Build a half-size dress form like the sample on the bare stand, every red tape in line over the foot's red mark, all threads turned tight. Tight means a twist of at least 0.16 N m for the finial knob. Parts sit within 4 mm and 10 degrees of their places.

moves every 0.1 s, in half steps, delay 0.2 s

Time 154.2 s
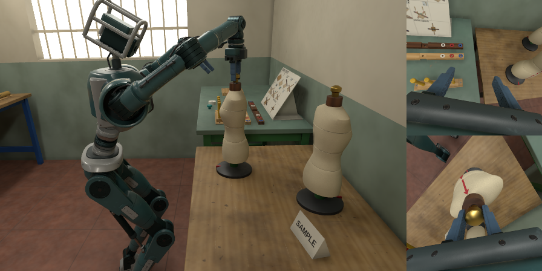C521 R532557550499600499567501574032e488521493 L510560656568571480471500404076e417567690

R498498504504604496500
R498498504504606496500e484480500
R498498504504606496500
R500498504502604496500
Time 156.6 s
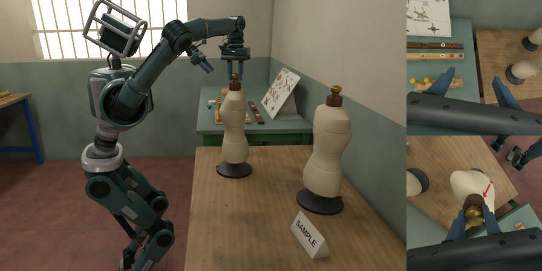C521 R532557550499600500416499554032e477508499 L510560656568571480471500404076e417567690

hold
R498500500500500500500
hold
hold
hold
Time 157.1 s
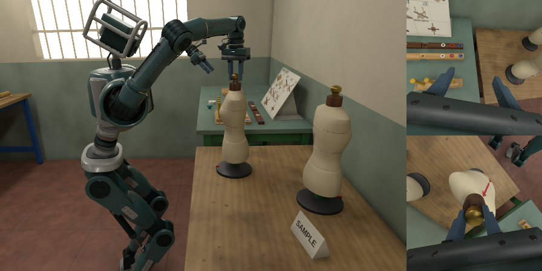C521 R532557550499600500416499555032e477508499 L510560656568571480471500404076e417566690

hold
R500500500
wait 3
R498500502500500500510
hold
R500500500
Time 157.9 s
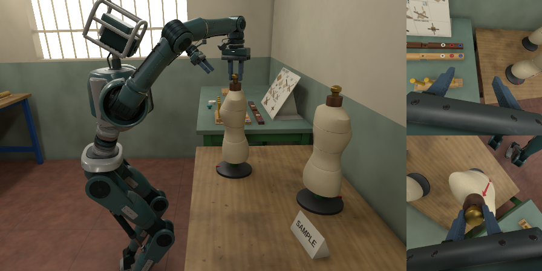C521 R532557550499600501416499555038e478508499 L510560656568571480471500404076e417567690

hold
R500500498498486498500
R500498502498448498500
R500496502498414500500
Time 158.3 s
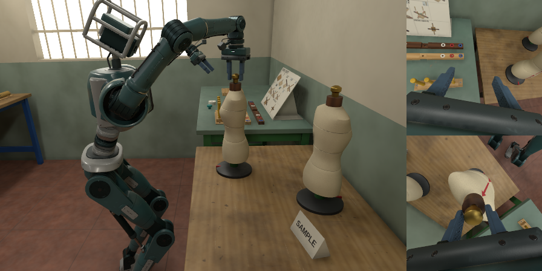C521 R532557550499600500416499554042e478508499 L510560656568571480471500404076e417567690

R500498500498400500500
R500500500498396500500
R500500500498396500500
R500500500498396502500
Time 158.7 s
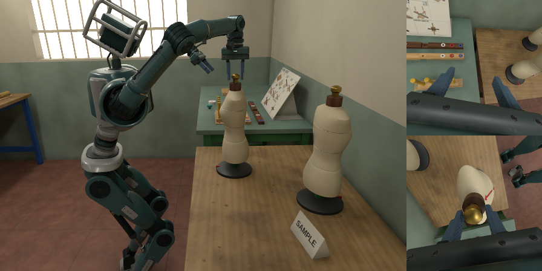C521 R532556550500600500402500483042e481512496 L510560656568571480471500404076e417567690

R500500500498396502500
R500502500498398500500e510512494
R500502500498398500500
R498500500498396500500
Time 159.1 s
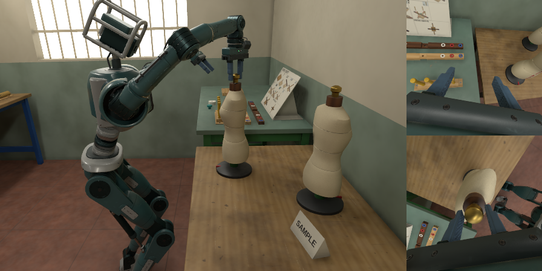C521 R532556550500600500435500424042e484515494 L510560656568571480471500404076e417567690

R500500500500396502500
R500500500498396502500
R500500500498398500500
R500502500498398500500e508510496
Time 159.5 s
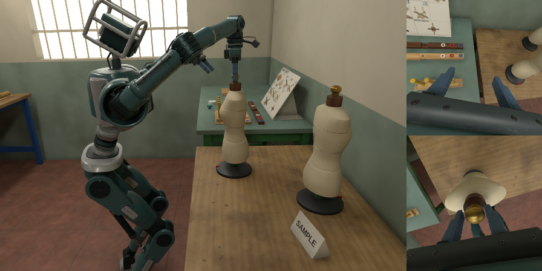C521 R532556550500600500518500402042e487519493 L510560656568571480471500404076e417567690

R500502500500396500500
R500500502500396500500
R500500500498396502500
R500500500498396502500
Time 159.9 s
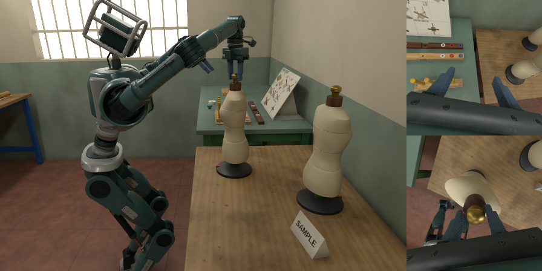C521 R532556550500600500576500435042e489522492 L510560656568571480471500404076e417566690

R500500500498398500500
R500500500500398500500e500502500
R500500500500396500500e494492500
R500500500498396500500
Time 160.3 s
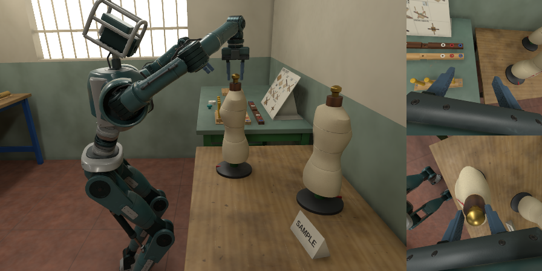C521 R532556550500600500598500518042e491524492 L510560656568571480471500404076e417567690

R498500500498396500500e502502500
R500500500498396502500e498496500
R500500500498396500500
R500500502500398500500e502502500
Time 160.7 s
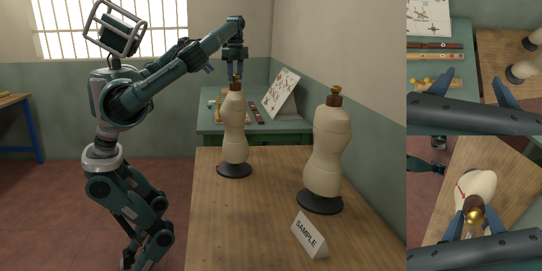C521 R532556550500600500564500577042e490524492 L510560656568571479471500404076e417566690

R500500500500398502500e498498500
R500500500498396500500
R500500500498396500500
R500502500498410500500
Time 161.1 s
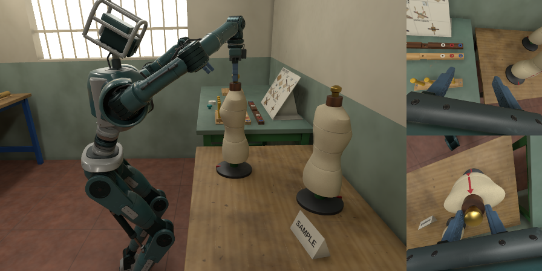C521 R532556550500600500482500598042e491525492 L510560656568571480471500404076e417566690

R500500500500448500500
R500500500
hold
R500500500500500500460
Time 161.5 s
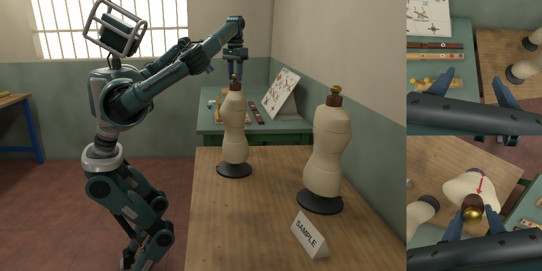C521 R532556550500600500442500582042e492527492 L510560656568571480471500404076e417566690

R500500500500500500460
R500500500500500500460
R498500502500500500466
hold
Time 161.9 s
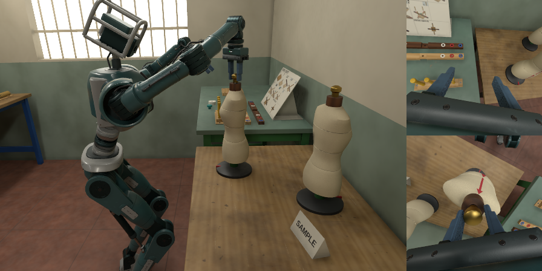C521 R532556550500600500442500582033e492527492 L510560656568571480471500404076e417566690

hold
R498500504500514500500e496492504
R498500504500552500500
R498500504500588500500
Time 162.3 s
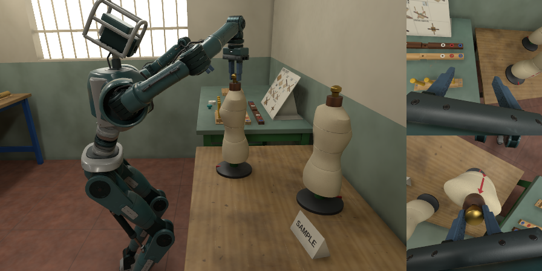C521 R532556550500600500446500584032e492526492 L510560656568571480471500404076e417566690

R498500502502602500500
R498500502502604500500e488482500
R498500504502604500500
R498498504502606500500
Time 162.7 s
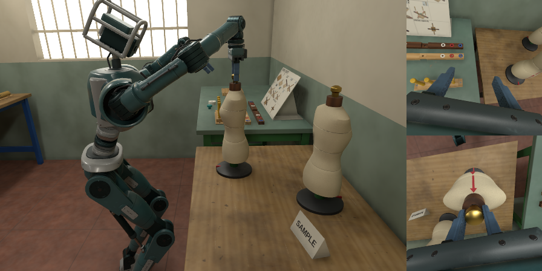C521 R532557550500600500513500599032e490523492 L510560656568571480471500404076e417567690

R498498504502606498500
R498498504502604498500
R498498504504604498500e486480500
R498498504504606498500
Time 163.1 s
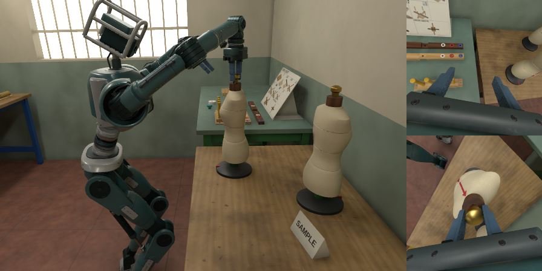C521 R532557550499600499580501560032e488521493 L510560656568571480471500404076e417567690

R498498504504604496500
R498498502502604496500
R500496502502604496500e484480504
R500496502502606498500
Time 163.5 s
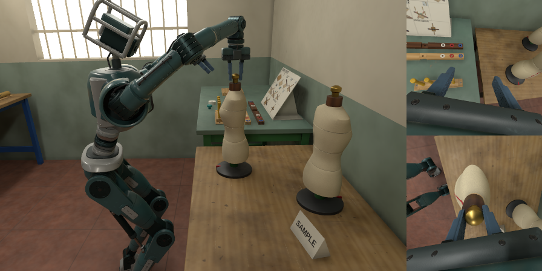C521 R532557550499600500599501486032e486517494 L510560656568571480471500404076e417566690

R498496502502606498500
R498496502500604498500e482478508
R498496502500602498500
R498496502502594498500
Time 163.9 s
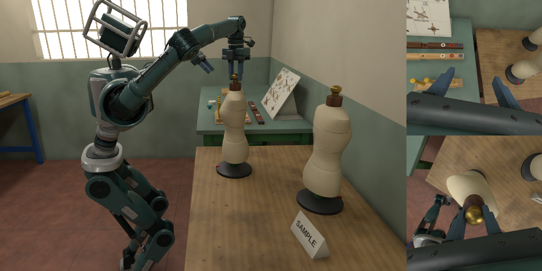C521 R532557550499600500559501420032e483513495 L510560656568571480471500404076e417566690

R498494502500570498500
R498494504500546498500
R498494502500536500500
R498494502502534500500
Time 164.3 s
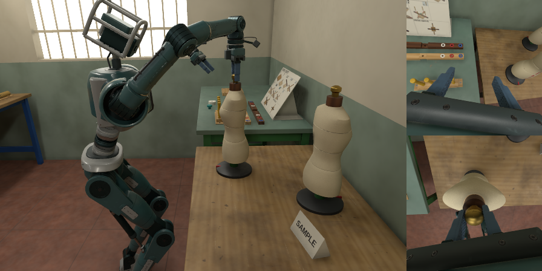C521 R532557550500600500509500400032e480511496 L510560656568571480471500404076e417566690

R498496502502534500500e500502498
R498494502502542500500
R498494502502568500500e498498500
R496494504502592498500
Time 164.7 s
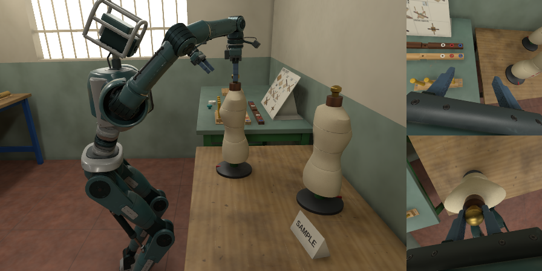C521 R532557550500600500480499402032e480511497 L510560656568571480471500404076e417567690

R496494504504602498500e500500498
R498494504504604498500
R500496502504604498500e500502496
R498494502504604498500
